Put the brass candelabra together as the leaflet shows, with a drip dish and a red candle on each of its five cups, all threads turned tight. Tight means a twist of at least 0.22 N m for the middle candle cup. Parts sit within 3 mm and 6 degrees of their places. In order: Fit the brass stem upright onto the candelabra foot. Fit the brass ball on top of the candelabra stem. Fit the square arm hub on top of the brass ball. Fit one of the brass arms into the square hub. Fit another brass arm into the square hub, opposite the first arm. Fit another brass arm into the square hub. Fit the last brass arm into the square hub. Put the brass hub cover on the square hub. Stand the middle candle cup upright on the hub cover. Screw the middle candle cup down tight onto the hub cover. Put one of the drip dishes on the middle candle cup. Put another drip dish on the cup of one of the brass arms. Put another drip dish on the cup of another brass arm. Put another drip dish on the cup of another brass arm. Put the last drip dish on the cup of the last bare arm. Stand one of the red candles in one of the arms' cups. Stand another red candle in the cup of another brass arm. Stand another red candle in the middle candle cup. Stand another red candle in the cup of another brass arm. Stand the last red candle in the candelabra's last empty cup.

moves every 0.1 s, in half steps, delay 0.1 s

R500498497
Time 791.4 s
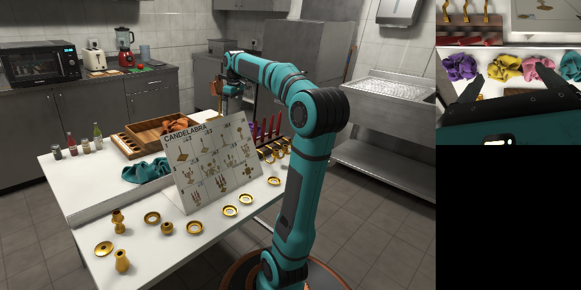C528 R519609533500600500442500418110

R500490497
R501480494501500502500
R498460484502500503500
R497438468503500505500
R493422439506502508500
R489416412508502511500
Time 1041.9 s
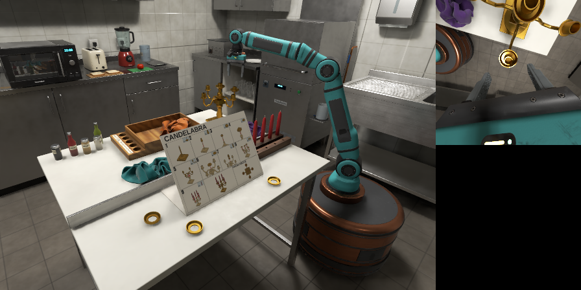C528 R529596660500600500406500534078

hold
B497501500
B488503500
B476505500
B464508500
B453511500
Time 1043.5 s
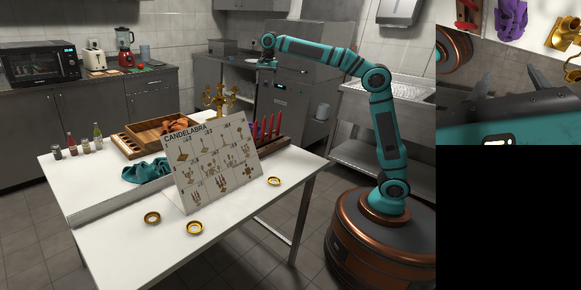C528 R570596613500600501406500535078

B500508500
B503518500
B504530500
B505540499
B506549499
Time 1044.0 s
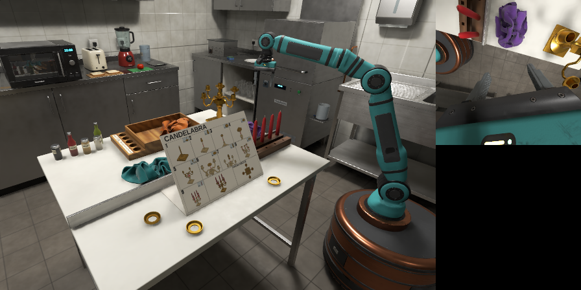C528 R564596606500600500406500535078

B507557500
B507562500
B507565499
B508566499
B508565500
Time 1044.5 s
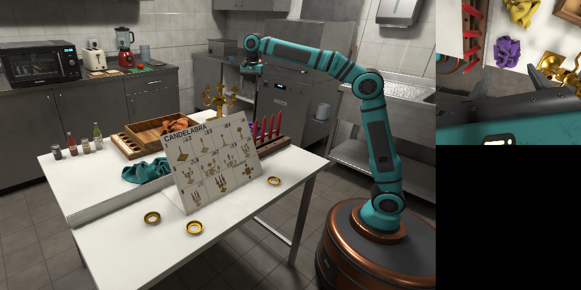C528 R542596583500600500406500535078

B507562500
B506557500
B506550500
B505541500
B503530500
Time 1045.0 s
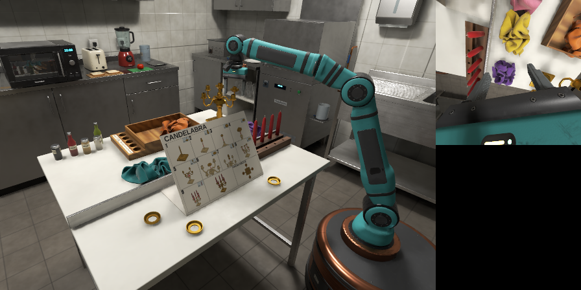C528 R521596560500600501406500535078

B502519500
hold
hold
hold
hold
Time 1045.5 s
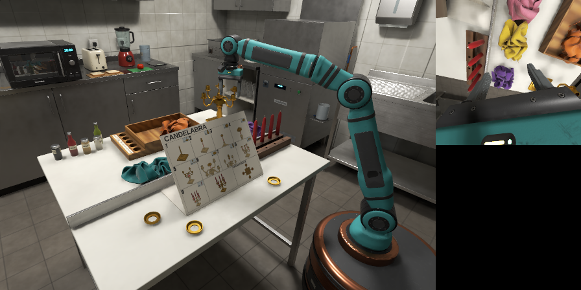C528 R517596556500600500406500535078

hold
hold
hold
R503486497
R500474487500498500500
R494462462500496500500
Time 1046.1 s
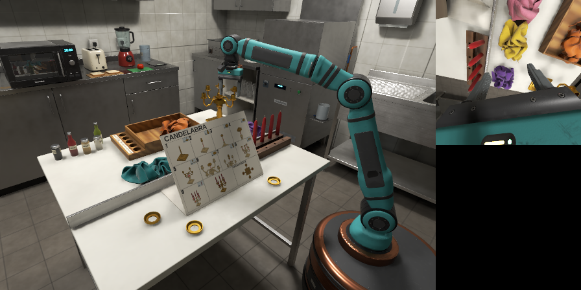C528 R516595556500600500406500535078

R486458433502494499500
R479464397502490499500
R474472371502486499500
R471484358502484499500
R468492353504482499500
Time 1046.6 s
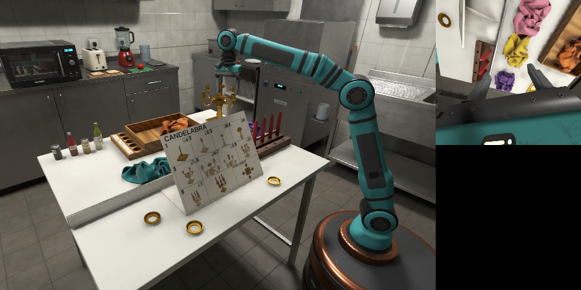C528 R512588537501600502404500529078

R468498351504480499500
R468502351504478499500
R464504352502476500500
R460506355502476502500
R453506357504474501500
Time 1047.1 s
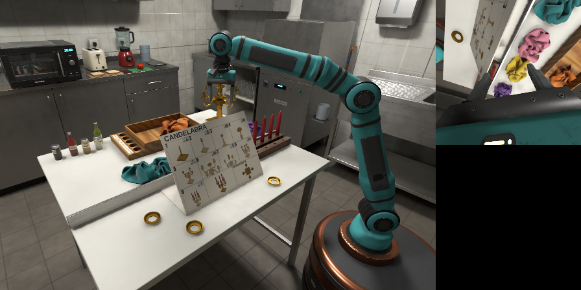C528 R504589506501600505401500514078

R449506357504474502500
R444506358504472500500
R438508362504472500500
R434508366504470500500
R429506367504470500500
